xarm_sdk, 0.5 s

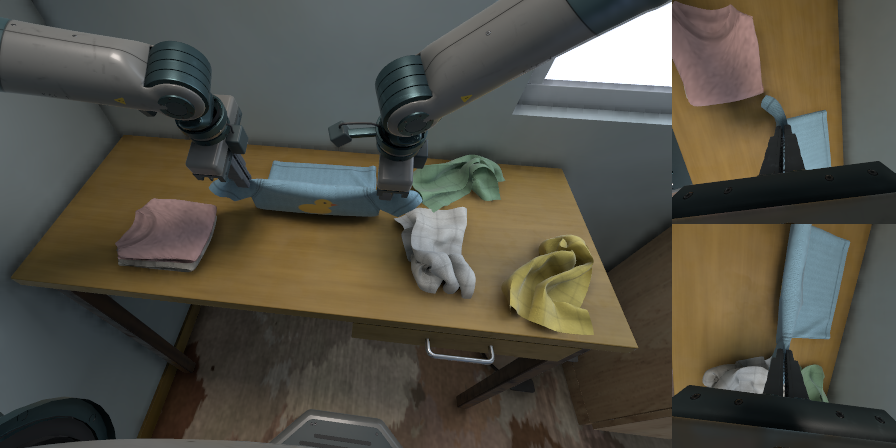R 565 -33 950, 30 0 -95, 95 1 30, 4. L 563 248 951, 31 0 -95, 95 1 31, 4. Base. Head 7 53. Camera 130 11 1414, 60 7 -80, 12 -99 0
right.set_servo_cartesian([565.4, -32.8, 949.6, 162.3, 0.3, 90.3])
right.set_gripper_position(24)
left.set_servo_cartesian([563.0, 247.6, 951.1, 162.1, 0.1, 90.7])
left.set_gripper_position(24)
base.move(0.0, 0.0, 0.0)
head.move(7.0, 52.7)

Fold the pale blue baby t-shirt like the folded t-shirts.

right.set_servo_cartesian([504.5, -34.0, 899.9, 163.9, 0.2, 90.3])
right.set_gripper_position(0)
left.set_servo_cartesian([502.0, 246.7, 900.6, 163.8, 0.1, 90.4])
left.set_gripper_position(0)
base.move(0.1, 0.1, 0.0)
head.move(6.9, 52.6)
